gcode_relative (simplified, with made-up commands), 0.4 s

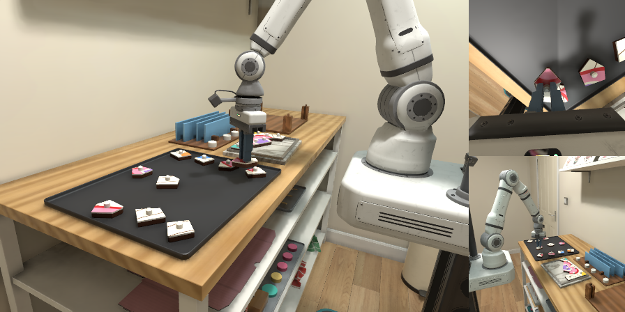R 414 161 956, 0 0 -100, 79 -61 0, 11. Base. Camera 107 847 1200, 42 -85 -31, -89 -45 4

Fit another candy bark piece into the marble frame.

G91 G1 X21.8 Y-64.4 Z0.0 A-0.2 B0.2 C-33.4 S0.0
